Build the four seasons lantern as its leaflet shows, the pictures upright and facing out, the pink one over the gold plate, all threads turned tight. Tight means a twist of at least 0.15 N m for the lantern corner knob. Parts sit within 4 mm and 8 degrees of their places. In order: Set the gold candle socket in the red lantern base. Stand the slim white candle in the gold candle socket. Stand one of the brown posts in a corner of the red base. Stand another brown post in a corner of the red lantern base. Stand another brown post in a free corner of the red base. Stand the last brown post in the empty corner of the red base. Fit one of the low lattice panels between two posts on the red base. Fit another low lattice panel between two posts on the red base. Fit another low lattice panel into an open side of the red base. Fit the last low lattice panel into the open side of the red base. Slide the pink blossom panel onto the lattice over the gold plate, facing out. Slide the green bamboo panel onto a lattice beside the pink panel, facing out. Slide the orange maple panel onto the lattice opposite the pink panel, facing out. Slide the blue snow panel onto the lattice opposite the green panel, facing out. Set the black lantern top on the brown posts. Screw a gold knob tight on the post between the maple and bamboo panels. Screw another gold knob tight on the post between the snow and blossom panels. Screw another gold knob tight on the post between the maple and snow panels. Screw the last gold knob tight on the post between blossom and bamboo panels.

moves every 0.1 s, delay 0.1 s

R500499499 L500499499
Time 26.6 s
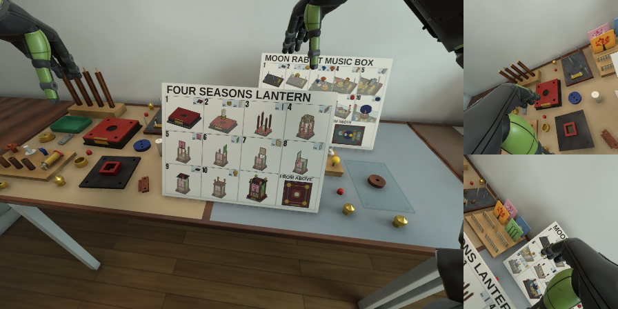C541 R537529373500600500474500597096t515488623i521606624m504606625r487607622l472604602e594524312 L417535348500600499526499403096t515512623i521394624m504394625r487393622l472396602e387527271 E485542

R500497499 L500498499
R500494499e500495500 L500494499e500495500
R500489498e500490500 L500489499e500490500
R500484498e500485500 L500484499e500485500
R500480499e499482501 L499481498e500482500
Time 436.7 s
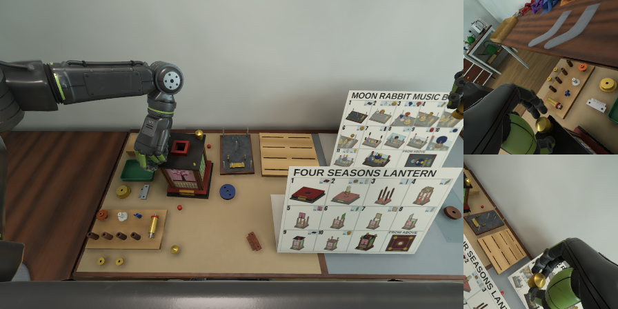C555 R598554318499600500460500592018t515528624i525560625m505561625r490543556l478542551e633545237 L447614332501600499535500594036t515479624i524428625m506427625r490459561l479461558e405544310 E500555

L499499499500446500500r500500502
L499498499500446500500r500500502e470503478
Rt501512497m500495498 L499499498500448499500r500500502
L499499499500467499500r500500502
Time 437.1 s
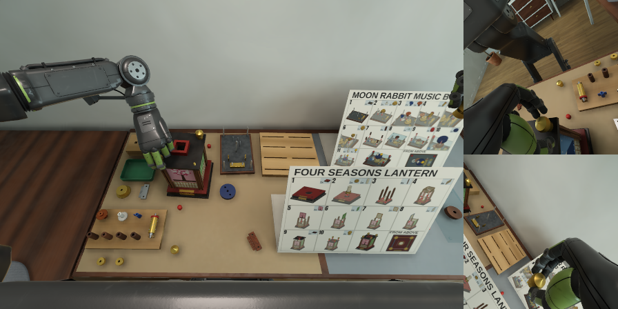C555 R598553318499600500460500591018t515528624i525560625m505561625r490543556l478542551e633545237 L447614332501600500457500590037t515479624i524428625m506427625r490459564l478461559e394545302 E500555

L499500499500487499500
L500499499
hold
L500499499500498500500
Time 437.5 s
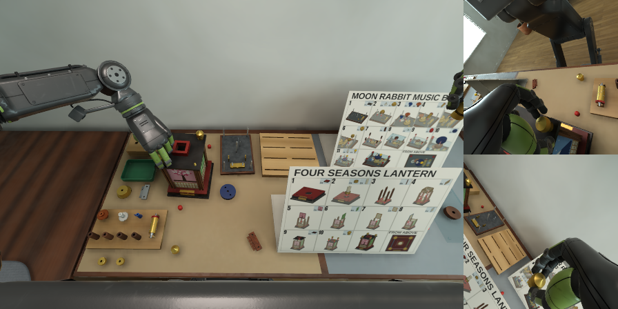C555 R598554318499600500460500591018t515528624i525560625m505561625r490543556l478542551e633545237 L447614332502600500432501573037t515479624i524428625m506427625r490460566l479461559e389546297 E500555

L499499499500481500500e490495489
L498500498500460500500
L498499498500448500500
L498499498500447500500e474497464
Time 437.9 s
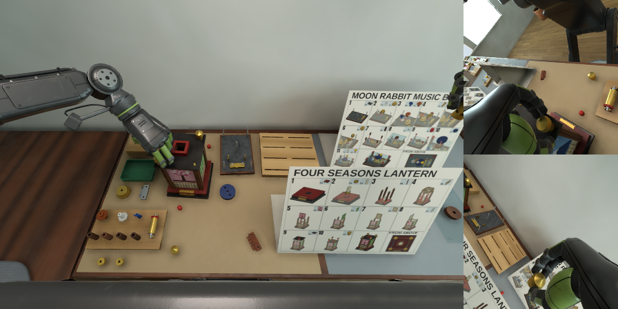C555 R598554318499600500460500591018t515528624i525560625m505561625r490543556l478542551e633545237 L447614332501600500409500541037t515479624i524428625m506427625r490460566l479461559e380545287 E500555

L499499499500451499500
L500499500501456499500e485488473
L500499499500460500500
L500498499500465500500
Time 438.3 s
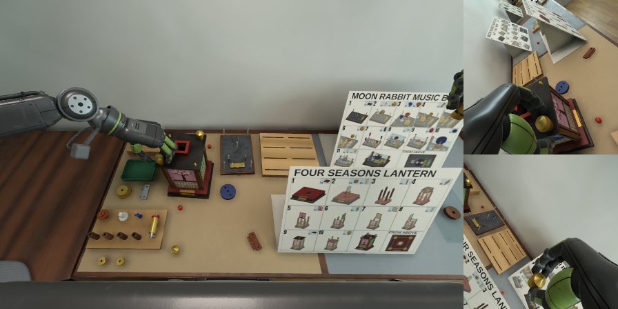C555 R598553318500600500460500591018t515528624i525560625m505561625r490543556l478542551e634545238 L447614332500600501404500473037t515479624i524428625m506427625r490460566l479461559e374540277 E500555

L501498499500468499500e495499489
L500499498500470499500e495507491
L500499498500469500500e495514493
L499499500500467500500e498519498
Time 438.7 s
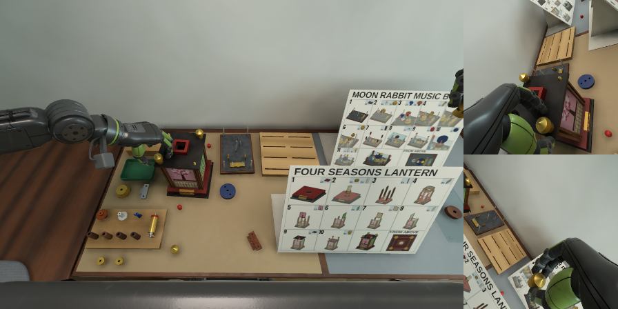C555 R598554319499600500460500591018t515528624i525560625m505561625r490543556l478542551e633544238 L447614332500600500426500432037t515479624i524427625m506427625r490460566l479461559e372543273 E500555

Re500502500 L499500500500465500500e500522502
L500499500500461500500e505521509
L500499500500454499500
Ri498494498m501495499 L500499501500449499500
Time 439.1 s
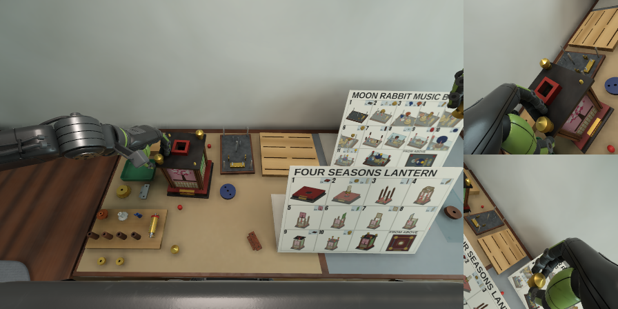C555 R598553319499600500460500591018t515528624i525560625m505561625r490543556l478542551e634544238 L447614332499600500473499404037t515479624i524427625m506427625r490460566l479461559e374551277 E500555

L500498501500446500500
Rt501510498i498495498m500496499 L500499500500445501500t500498500m500501500e535511549
Rt501508498 L500499500500445501500t500494499i499503499m500503499r500500499l500500499
L500499499499456501500t500499500i500501500m500501500r500501500l501500500e533505535
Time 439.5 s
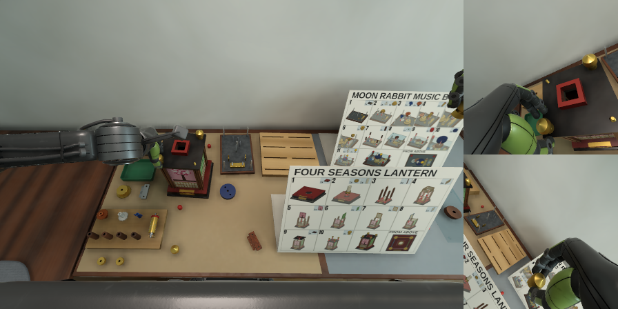C555 R598553319499600500460500591018t515528624i524561625m506561626r490543556l478542551e634544238 L447614333500600500540500408036t515479624i524427625m506428625r490460566l479461559e383555290 E500555

L499499498499477501500t500496500i500502500m500502500r500500499l500500499
Lt500501500i500498500m500500501r500500501l500500501
Lt500496500i500501500m500502500r500500499l500500499
Lt500502500m500499500r500500501l500500501
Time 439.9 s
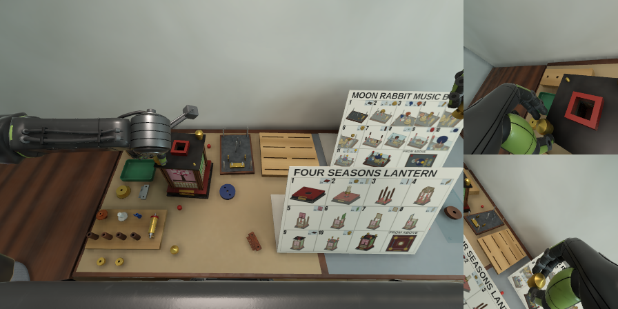C555 R598553318499600500460500591018t515528624i523561625m506561626r490543556l478542551e633544237 L446613332499600500573500431031t515475624i524429625m506430625r490460566l478461559e391557299 E500555

L500500499500500500500m500499500
Lt500497500i500503500m500505500
L500500500t500497500i500503500m500505500
L499500500500501499500t500497501i500504501m500505500
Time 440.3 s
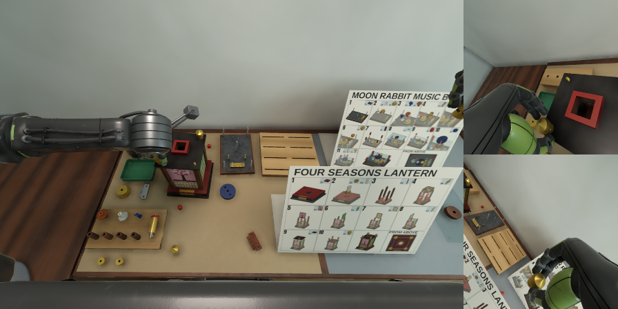C555 R598553318499600500460500591018t515528624i523561625m506561626r490543556l478542551e633544237 L447614332499600500573500432027t515474624i524431625m506432625r490460566l478461560e392557299 E500555

Lt500497500i500503500m500505500
L499499499500501500500t500496500i500505500m500505500
Lt499500500i500506500m500502500
L499499499500501500500m500500499
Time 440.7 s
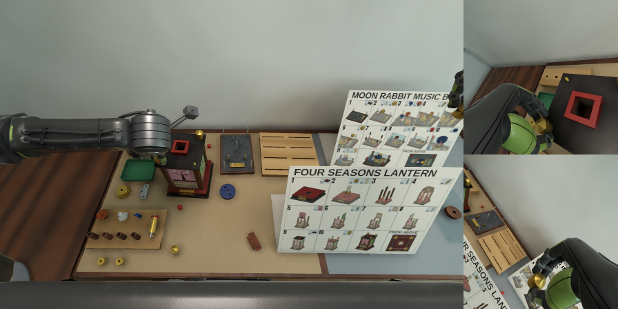C555 R598553318499600500460500591018t515528624i523561625m506561626r490543556l478542551e633544238 L447614333500600499572500431021t515472624i524435625m506436626r490460566l478461560e392557299 E500555

Ri500496499 Li500505500
L499499499500503500500t500497499i500501499m500502499
L499499499500521500500t501492498i499502499m500504499r500500498l501500499
L499499499500541500500t501489498i499503499m500505499r500500497l501500497e470489471
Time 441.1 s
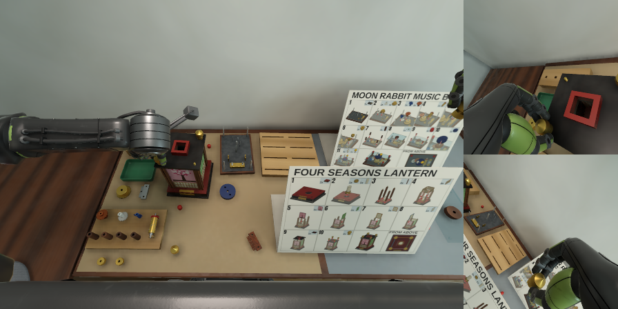C555 R598553318499600500460500591018t515528624i524561625m506561626r490543556l478542551e633544237 L447614333499600499568500427020t515473624i524439625m506437625r490460566l478461560e389556297 E500555

L498499498501552499500i499504499r500500497
L498499498501554499500t499490497i499505498m500505498r500500497l501500497
L498499498501552500500t499489497i499506498m500506498r500500497l501499497e471489456
L499499499501549500500r500500497
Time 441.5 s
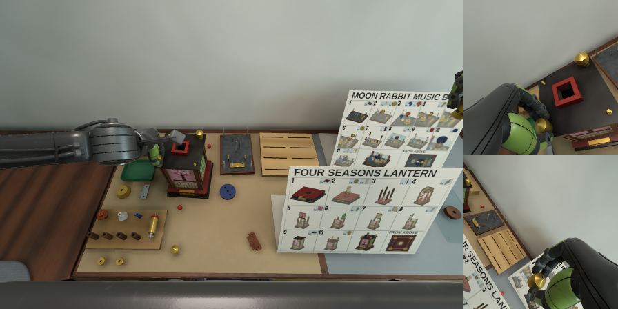C555 R598553318499600500460500591018t515528624i524561625m506561626r490543556l478542551e634544238 L447614332499600499501499400017t516471624i524439625m506437625r490460562l479461556e375551280 E500555

L499499500500544499500r500500497l500500498e487488475
L499499500500539499500r500500497l500500498
L499499500501536499500l500500498
L498499499501535499500
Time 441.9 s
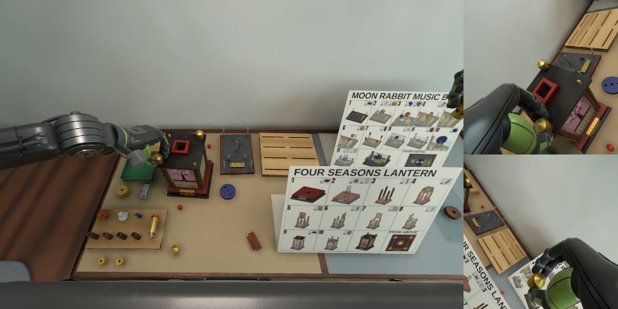C555 R598554319499600500460500591018t515528624i524561625m506561626r490543556l478542551e633544238 L447614332499600499442499419017t516471624i524439625m506438625r491460559l479460553e372548272 E500555

L498499500500534500500r499499498l500499499
L499499500500534500500
Re500501500 L499499500500535500500e506497514
L499499499501538500500t498490498i499505499r500498499l500499499
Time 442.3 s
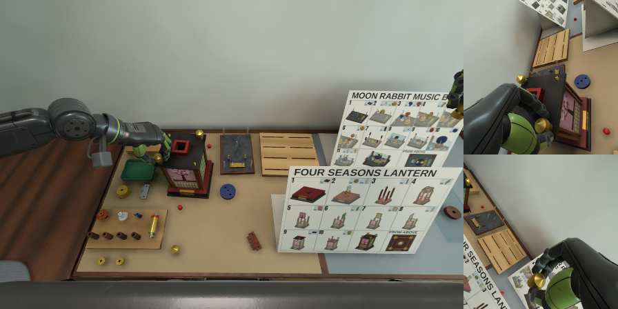C555 R598554319499600500460500591018t515528624i524561625m506561626r490543556l478542551e634544238 L447614332500600499410499457017t516471624i524439625m506438625r490459557l479459552e373546275 E500555

L500499499501543500500
L500499499500548500500t498489497e518505531
L500500499500552500500
L500500499500554500500e528502538
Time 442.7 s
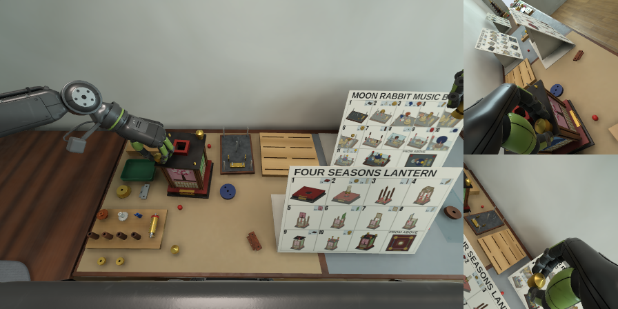C555 R598553319500600500460500591018t515528624i524561625m506561626r490543556l478542551e634544238 L447614332500600500402500520017t516471625i523440626m506438625r490458556l478458551e380548287 E500555

L500499498500554500500
L500499498500555500500
L500499499500554501500e534500531
Re501500501 L499499499501555501500
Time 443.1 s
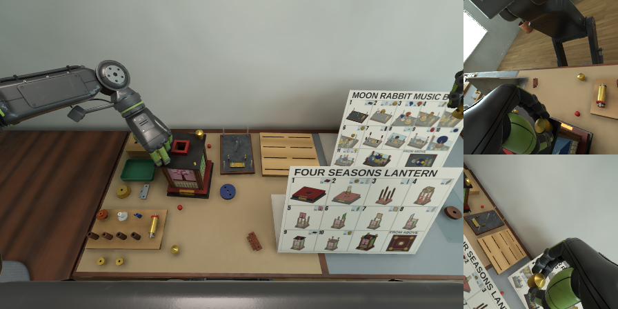C555 R598553318499600500460500591018t515528624i524561625m506561626r490543556l478542551e633544237 L447614332502600500445501584017t515471624i523439626m506438625r490458556l478458551e393549301 E500555

L499500499501556501500e532494524
L499500499501555501500
L500499499501554501500
L499499499501554501500e522483512
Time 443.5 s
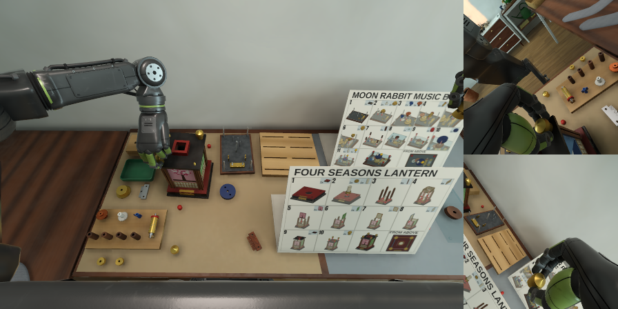C555 R598553318499600500460500591018t515528624i524561625m506561626r490543556l478542551e633545237 L447614332502600499522500597017t515471624i523439626m506437625r490458556l478458551e404547309 E500555

L498499500501554501500t498490497
L498499500501539501500t499496499i500502499m500503499e511487505
L499499499500517501500t500501500i500499500m500499500
Lt500502500i500497500m500497500
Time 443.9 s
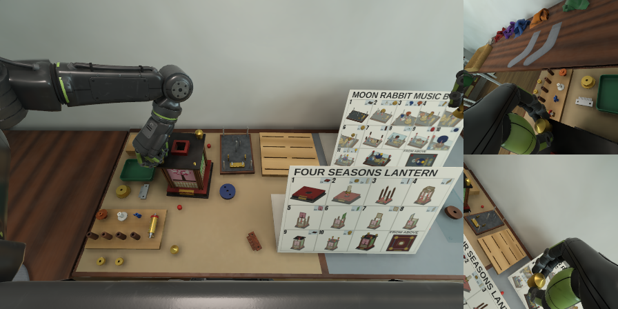C555 R598553318499600500460500591018t515528624i524561625m506561626r490543556l478542551e633545238 L447614332500600499576500565018t515472625i524439625m506437625r490458556l478458551e409541311 E500555

Lt500504500i500495500m500495500
L499499499500499500500t500509500i500489500m500490500r500502502l500501502
L499499499501498500500t500506500m500493500r500502506l501502505
L499500498501483499500t500503500l500501504
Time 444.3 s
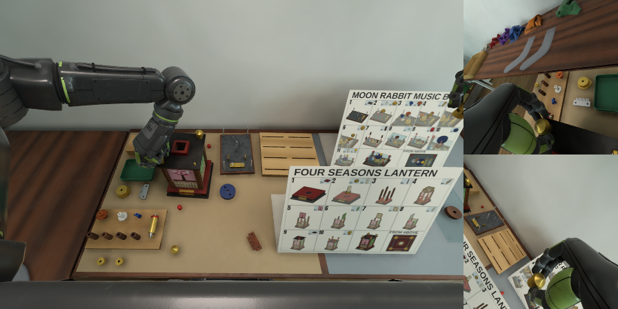C555 R598553318499600500460500591018t515528624i524561625m506561626r490543556l478542551e633545238 L447614332500600499576501565033t515478625i524431626m506429626r490459557l478459552e409541311 E500555

L499500498500462499500
L499500499499449499500t500499500r500500502l500500502e488508494
L499499500499446500500r500500502
L499499499500446500500r500500502e479503487
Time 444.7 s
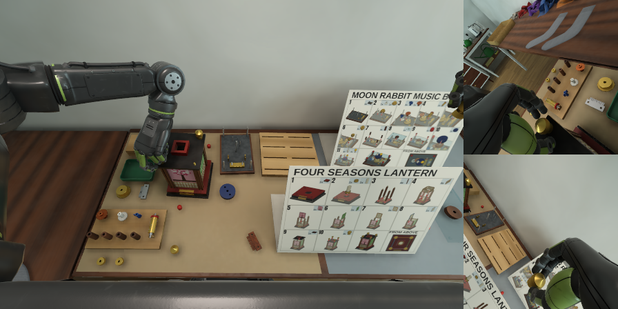C555 R598553318499600500460500591018t515528624i524561625m506561626r490543556l478542551e633545238 L447614332501600499538500592037t515479625i524427626m507428626r490460562l478460556e406544310 E500555

Rm501495497 L499499499500446500500r500500502l500500502
L498498498500447499500r500500502
L499498498500447499500r500500502e467501473
L499499499500462499500l501500501
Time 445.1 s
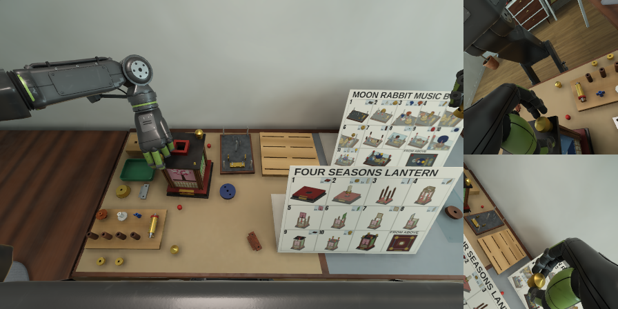C555 R598553318499600500460500591018t515528624i524561625m507561625r490543556l478542551e633544238 L447613332501600499452501588036t515479625i524427626m507428625r490460565l478460558e392545300 E500555

L499499499500484500500
Ll501501501
Rt500509498i498495498
Rt500510498 L500499500501500499500
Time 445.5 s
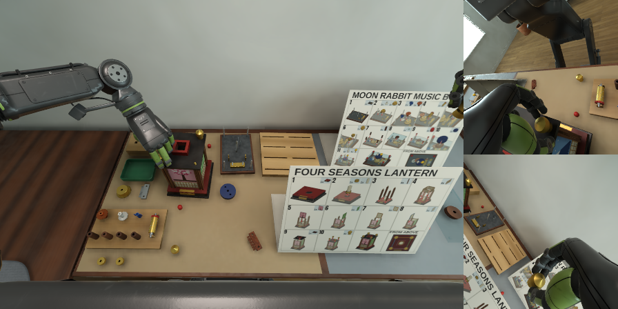C555 R598553318499600500460500591018t515528624i524561625m507561625r490543556l478542551e634545238 L447614332501600499432501573036t515479625i524427626m507428625r490460566l479461559e389546298 E500555

L499499499501484500500
L498500498500463500500
L498500498500450499500e471497465
Rt501511498 L498499498500446499500
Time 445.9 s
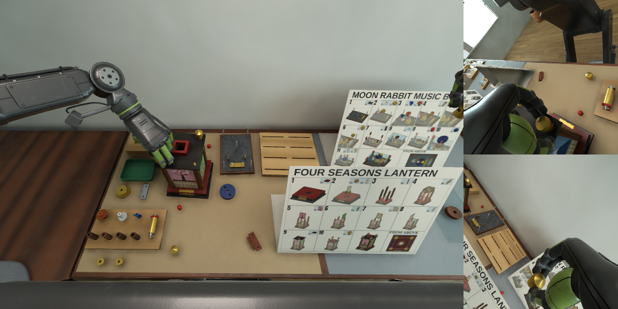C555 R598553318499600500460500591019t515527624i523561625m507561625r490543556l478542551e633544237 L447614332500600500411500546036t515479625i524427626m507428625r490460566l479461560e381545288 E500555

Rt501511497 L499498499500449499500
Rm499495498 L500499499500455500500e485491474
Rt501512497 L500499500500459500500
Ri499494498 L500499500500465499500
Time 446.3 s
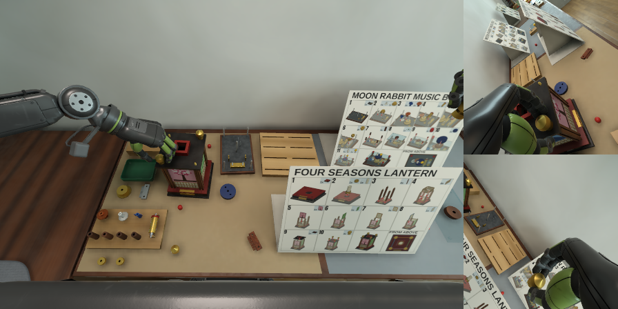C555 R598554318499600500460500591018t515528624i523561625m506561625r490543556l478542551e634545238 L447615332500600500403500476036t515479625i524427626m506428625r490460566l479461560e374543277 E500555

Rm500494498 L500499498500468499500
L500499497500470500500
L500499498500469500500e496509493
L500499499500467500500e497519496
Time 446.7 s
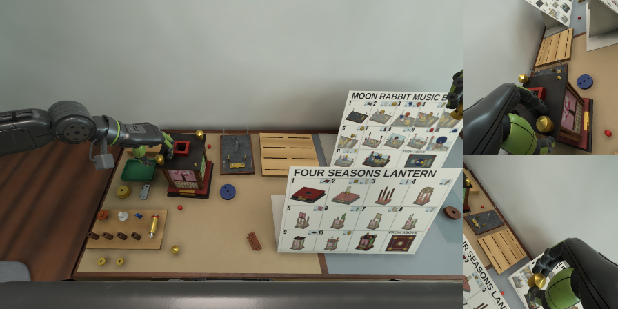C555 R598554318499600500460500591018t515528624i523561625m506561625r490543556l478542551e634545238 L447615332500600500425500434036t515479625i524427626m506428625r490460566l479461560e372543273 E500555

Re500501502 L499500500500465500500e500522500
Re500498500 L499499501500462499500e504522507
L500499501500454499500
L500499500500448500500
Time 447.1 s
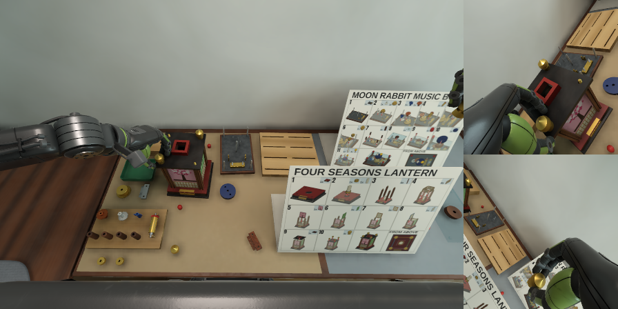C555 R598553319499600500460500591018t515528624i523561625m506561625r490543556l478542551e634544238 L447614332500600499470499405036t515479625i524427626m506427625r490460566l479461560e374551276 E500555

L500498500500446500500
L500499500500445500500t500497500i500502500m500502500
L500499500500445501500t500493499i500504499m500504499r500500498l500500499
L500499499499454501500t500498500i500502500m500501500r500500499l500499500e536509537
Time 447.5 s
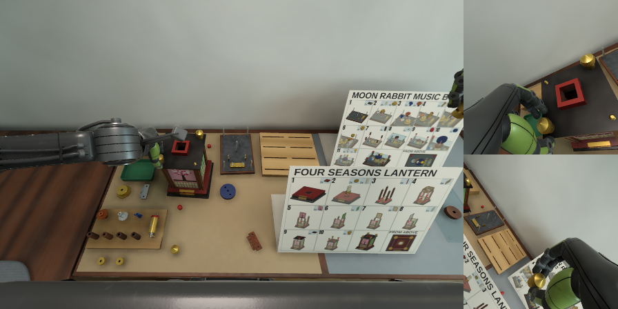C555 R598553319499600500460500591018t515528624i523561625m506561625r490543556l478542551e633544238 L447614333501600500547500412034t515477625i524428626m506429625r490460566l479461560e387558294 E500555

L499499498499475501500t500501500r500500501l500499500
Lm500499500r500500501l500500501
hold
L499500499500500500500
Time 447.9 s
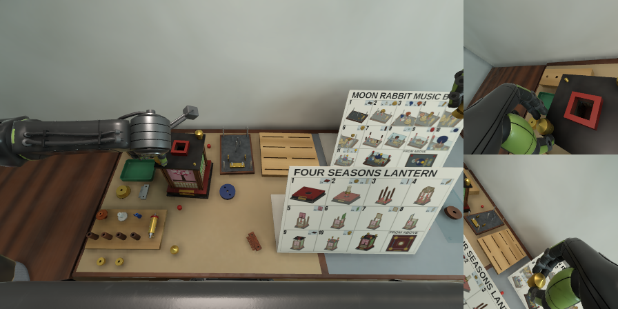C555 R598553318499600500460500591018t515528624i523561625m506561625r490543556l478542551e633544237 L447614332499600500573500431032t515477624i524429626m507429625r490460566l479461560e391559299 E500555

hold
hold
L500499500t500495500i500506500m500505500e501494502
L501499500499501500500e502493503
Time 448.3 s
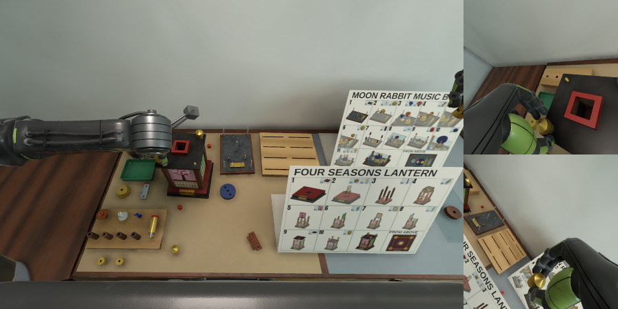C555 R598553318499600500460500591018t515528624i523561625m506561625r490543556l478542551e633544238 L447614332499600500573500431032t515477624i524429626m506429625r490460566l479461560e392559299 E500555

Lt500495500i500506500m500505500e502492503
L499499499500501500500t500495500i500506500m500505500
Li500506500m500505500
L499499499500501500500t500501500i500507500m500499500
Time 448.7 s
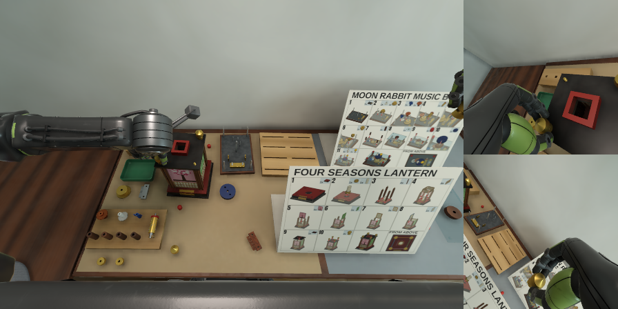C555 R598553318499600500460500591018t515528624i523561625m506561625r490543556l478542551e633544238 L447614333499600499572500431021t515472625i524437626m507435625r490460566l479461560e392556300 E500555

L499499499500502500500t500495499i500502499m500501499l500500499
L499499499500505500500t501490497i499503498m500503498r500500498l500500498
L499499499500523499500t501489497r500500497l501500497e484492485
L499499499500542499500i499504499m500504499r500500497
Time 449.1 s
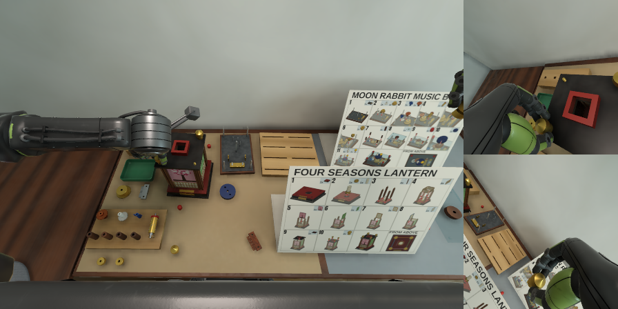C555 R598553318499600500460500591018t515528624i523561625m506561625r490543556l478542551e633544237 L447614333499600499566500425018t516470624i524439626m507436625r490460565l479461559e389554297 E500555

Rt500512497i500495499 L498499498501551500500t500491498i499505499r500500497l501499497
L498499498501554500500t500490498i499506498m499505499r500500497
L499499499501552500500t499489497i499507498m499506498r500500497l500500498
L499499499500549499500r500500497l500500498
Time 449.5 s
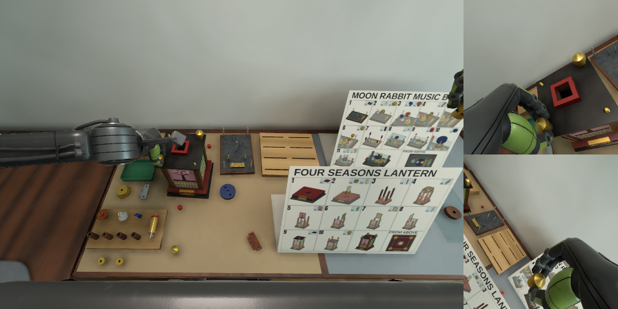C555 R598553318499600500460500591018t515528624i524561625m506561625r490543556l478542551e634544238 L448614333499600499498499400017t516470624i524439626m506436625r490460561l479460555e376551280 E500555

L499499499500544499500l500500498
L499499500501539499500t499489497r500499497l500499498
L499499500501536499500l500499498
L498499500500535499500
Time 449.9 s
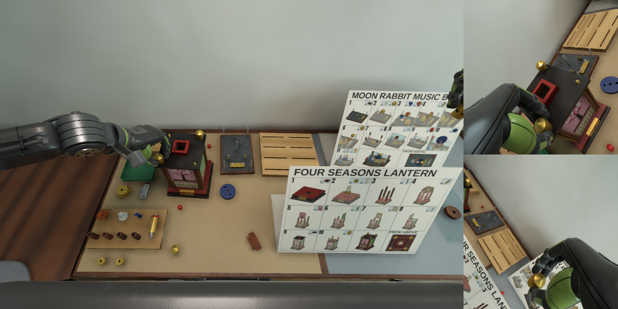C555 R598553319499600500460500591018t515528624i524561625m506561625r490543556l478542551e634544238 L448614332499600500440499420017t516470624i524439626m506437625r490459558l479459553e372549272 E500555

L499499500500534500500r499499499l500499499
L499499500501534500500
L499499500501537500500
L500499500500541500500r500498499e510511519
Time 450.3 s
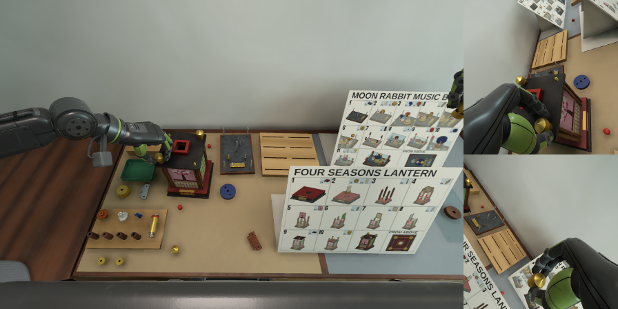C555 R598553319499600500460500591018t515528624i524561625m506561625r490543556l478542551e634544238 L447614333499600500409499459017t517470624i524439626m506437625r490459557l478458551e373549275 E500555

L501499500500545500500
L500499499500550500500
Rt502512497 L500499499500553500500t497489497m501504499
L501500499500555500500e530504539
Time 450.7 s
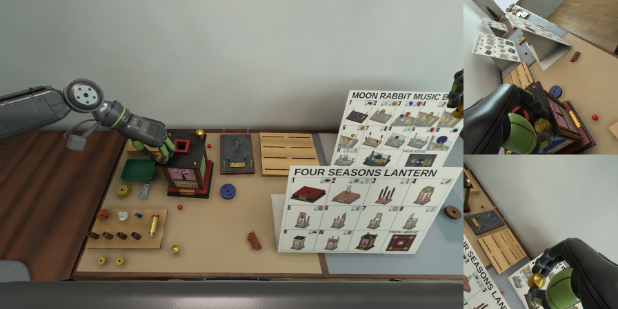C555 R598553319500600500460500591018t515528624i524561625m506561625r490543556l478542551e634544238 L447614333500600500401500516017t517470624i524439626m506437625r490457556l478458551e378552284 E500555

L501500499500556500500
L500500499500555501500e535498536
L500500499500556501500t496489497e535494532
L500500499500555501500
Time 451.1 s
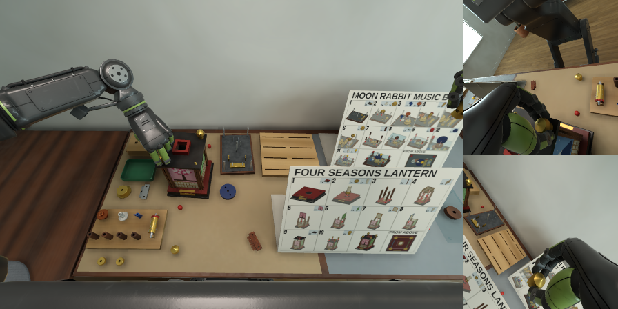C555 R598553318500600500460500591018t516528624i524561625m506561625r490543556l478542551e634545238 L447614333502600500450501587017t517470624i524439626m507437625r490457556l478458551e394552302 E500555

L500500499500556501500e533496524
Re500501502 L500500499501555502500t494489497e529487520
L499500500501555502500e525478515
L499500499501555501500e524473513
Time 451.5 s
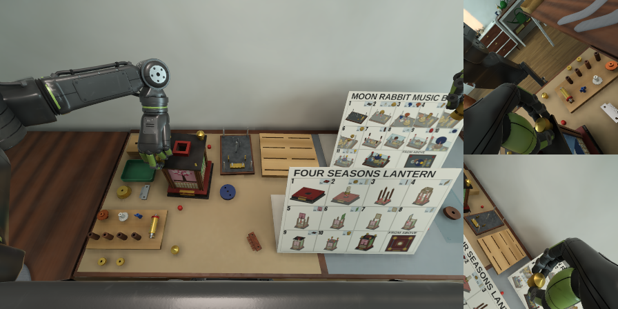C555 R598554318500600500460500591018t516528624i524561625m506561625r490543556l478542551e633545237 L448614332502600499528500596016t516469624i524439626m507437625r490457556l478458551e406547310 E500555

L499498499501552501500t497493498i499504499
L499498499500533501500t499498499i500501500m500502499e510488504
L499497498t500502500i500497500m500499499
Lt499504500i500495500m500497500
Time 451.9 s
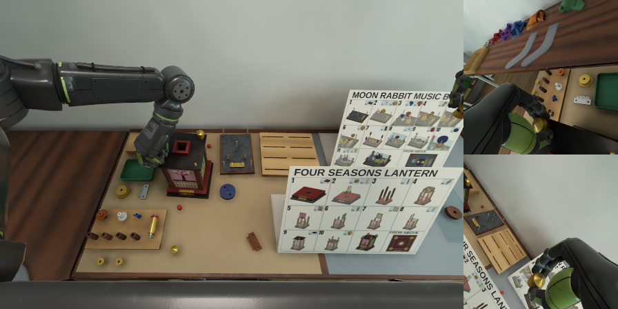C555 R598553318499600500460500591018t516528624i524561625m506561625r490543556l478542551e633545237 L447614332501600499576500565015t517469624i524440626m507436626r490457556l478458551e410540311 E500555

L499498499501500501500t499505500i500493500m500495500
L499499499501499501500t498510500i500488500m500491500r500502504l501502502
L499499499500496500500t499507500i500491500m500494500r500501503l500501503
L498499499500481500500t499504500i500495500r500502506l500502506
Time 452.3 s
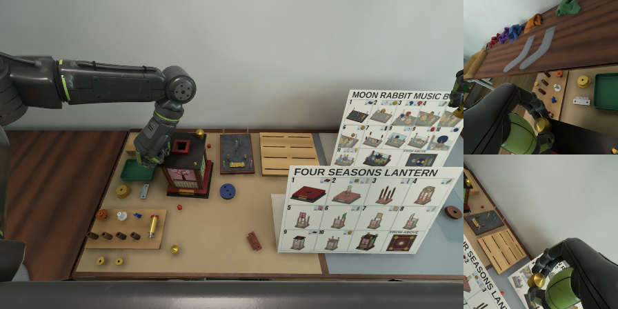C555 R598553318499600500460500591018t516528624i524561625m506561625r490543556l478542551e633544238 L447613332500600499576500566033t516477624i524430626m507428626r490458558l479459553e410541312 E500555

L498500499500466500500r500500504
L498500499500458500500r500500504l500500503e491506496
L499499499500457500500t500498500i500501500m500501500r500501504l501500503
L499499499500457499500t500494499i500503499m499503499r500501502l501500501
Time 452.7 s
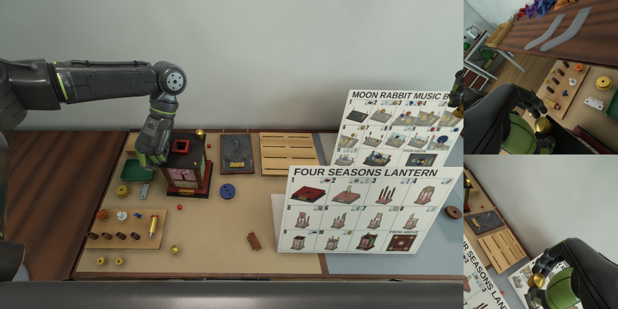C555 R598553318499600500460500591018t516528624i524561625m506561625r490543556l478542551e633544237 L447614332500600499535501594037t515479624i524427626m507427626r490459563l478460558e406544310 E500555

L499500499500460499500t500499500i500501500m500501500r500501502l501500501e482504489
L499499499500475500500t500497500i500502500m500503500
L499498499500491500500t500502500i500499500m501500500r500500501
Lt500501500i500501500m500501500
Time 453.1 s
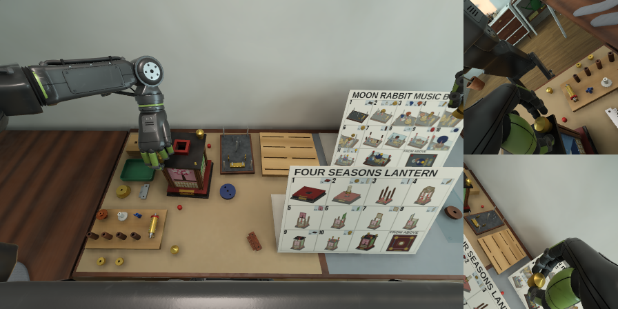C555 R598553318499600500460500591018t516528624i524561625m506561625r490543556l478542551e634544238 L448614332501600499490501600032t515476624i524429625m506429625r490460566l479461559e401544307 E500555

Lm500499500
L499500499500500500500t500498500i500503500m499502500
L499499498500500501500t500494499m500504499r500500499
L499497497500500502500t500498500m500502500r499500500
